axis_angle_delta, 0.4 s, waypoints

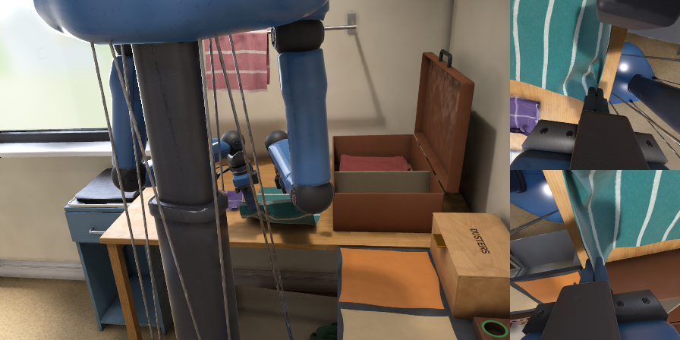R 301 -134 866, 8 -24 -97, 98 21 3, 6. L 269 13 866, 7 -18 -98, -98 -21 -4, 3. Base. Camera -895 -507 1516, 85 37 -38, 37 -93 -8

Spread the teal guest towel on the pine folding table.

right position: 0.0 0.0 -0.1; gripper: 0.6
left position: 0.0 0.0 -0.1; rotation: -0.24 0.97 -0.10 0.1; gripper: 0.0
base: 0.0 0.0 0.0
